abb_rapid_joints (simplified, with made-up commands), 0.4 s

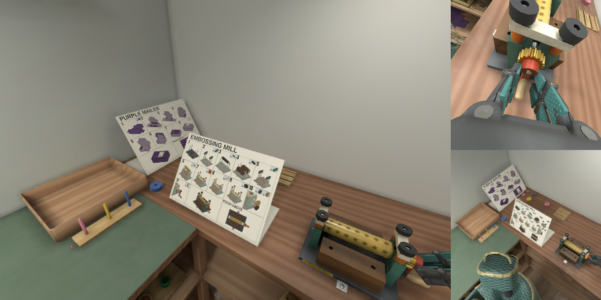R joints 108 69 67 115 129 51 -61, 662 -225 87, 6 70 -71, 100 -2 6, 28. Torso joints 591. Base. Camera 127 49 594, 74 48 -47, 55 -84 0
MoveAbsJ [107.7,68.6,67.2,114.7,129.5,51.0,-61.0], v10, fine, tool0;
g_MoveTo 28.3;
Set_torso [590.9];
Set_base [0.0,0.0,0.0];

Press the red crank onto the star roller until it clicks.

MoveAbsJ [107.7,69.0,67.2,114.6,129.6,51.3,-61.4], v10, fine, tool0;
g_MoveTo 0.0;
